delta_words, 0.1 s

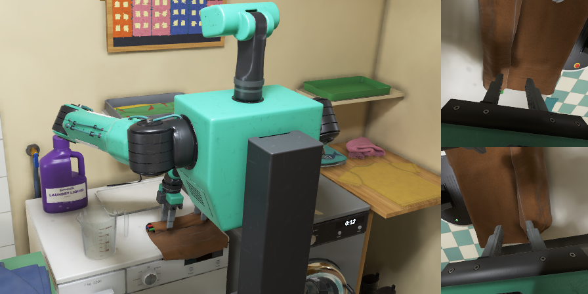R -27 930 1652, -8 100 -1, -48 -3 88, 40. L -139 932 1594, -11 99 -1, 46 4 -89, 40. Base. Camera 991, 2 38 93, 100 -5 0

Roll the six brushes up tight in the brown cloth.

R left 8 down 1 away 10 tipnear 2 open 2 L left 5 down 1 away 9 tipnear 1 open 2 B500500500
